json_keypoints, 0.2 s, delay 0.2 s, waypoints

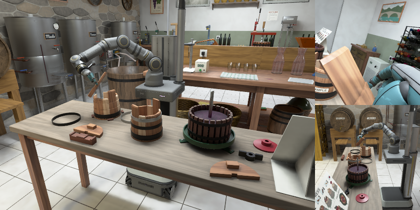R 499 -160 220, -8 60 -79, 76 55 34, 30, tips 13 11 104, 13 70 105, 5 37 53. Base. Camera 1378 585 514, -86 -36 -36, -39 92 0
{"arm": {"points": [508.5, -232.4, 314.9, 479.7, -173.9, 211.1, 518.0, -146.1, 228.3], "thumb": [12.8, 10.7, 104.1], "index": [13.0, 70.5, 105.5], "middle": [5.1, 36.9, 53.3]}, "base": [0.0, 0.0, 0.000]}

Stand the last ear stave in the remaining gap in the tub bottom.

{"arm": {"points": [469.4, -299.4, 306.1, 448.3, -212.4, 224.2, 480.6, -201.6, 235.2], "thumb": [13.7, 27.2, 101.5], "index": [13.9, 55.2, 104.1], "middle": [5.1, 36.9, 53.2]}}
